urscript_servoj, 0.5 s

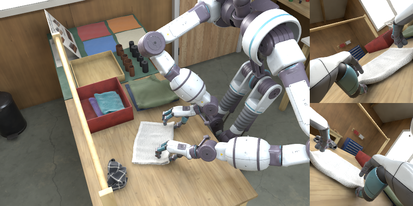R joints 105 -11 -140 114 43 -115 169, 478 67 39, 45 -20 -87, 78 -38 49, 41, tips 21 27 153, 30 89 154, 5 89 155. L joints 19 63 -33 115 17 -9 34, 584 254 37, 41 -28 -87, -73 47 -49, 41, tips 21 -28 153, 30 -89 155, 6 -88 154. Torso joints 495. Base. Camera 868 1005 1221, -22 -67 -71, -94 35 -4
servoj([1.8252, -0.2000, -2.4517, 1.9954, 0.7592, -2.0109, 2.9492]) # right
rq_move(167) # right
set_thumb([0.021, 0.027, 0.153]) # right
set_index([0.030, 0.089, 0.154]) # right
set_middle([0.005, 0.089, 0.155]) # right
servoj([0.3391, 1.0977, -0.5818, 2.0082, 0.3011, -0.1652, 0.6000]) # left
rq_move(168) # left
set_thumb([0.021, -0.028, 0.153]) # left
set_index([0.030, -0.089, 0.155]) # left
set_middle([0.006, -0.088, 0.154]) # left
set_torso([0.495])
set_base([0.000, 0.000, 0.0000])

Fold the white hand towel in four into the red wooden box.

servoj([1.8232, -0.2017, -2.4494, 1.9964, 0.7607, -2.0153, 2.9500]) # right
set_thumb([0.021, 0.028, 0.153]) # right
set_middle([0.006, 0.089, 0.155]) # right
servoj([0.3318, 1.1011, -0.5748, 2.0124, 0.3001, -0.1643, 0.6018]) # left
set_thumb([0.022, -0.027, 0.154]) # left
set_base([0.000, 0.000, 0.0003])
